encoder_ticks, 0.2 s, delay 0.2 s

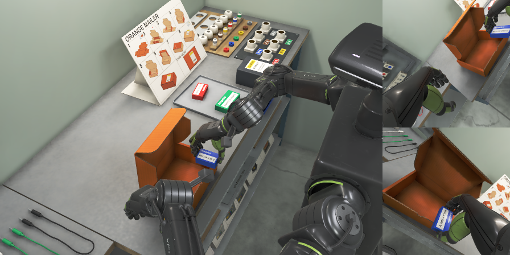R joints 65 28 -74 128 36 -104 82, 408 -50 941, -1 0 -100, 100 3 -1, 60, tips 14 9 124, 21 84 126, 4 84 125, -12 81 121, -28 80 109. L joints 122 79 -117 131 78 -58 33, 401 260 1015, -1 1 -100, -92 40 2, 52, tips 15 -14 124, 21 -80 125, 4 -81 125, -13 -81 122, -27 -83 109. Torso joints 423. Base. Camera 74 696 1797, 34 -66 -67, -89 -46 0
2785,2372,1205,3499,2458,869,2982,60,14,9,124,21,84,126,4,84,125,-12,81,121,-28,80,109,3434,2944,713,3542,2934,1390,2427,52,15,-14,124,21,-80,125,4,-81,125,-13,-81,122,-27,-83,109,423,0,0,2048

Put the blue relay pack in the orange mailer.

2831,2173,1148,3335,2446,858,3034,45,14,21,123,20,77,125,4,81,125,-12,81,121,-28,80,109,3435,2943,714,3543,2935,1390,2429,52,15,-13,124,21,-80,125,4,-81,125,-13,-81,122,-27,-83,109,423,0,0,2048
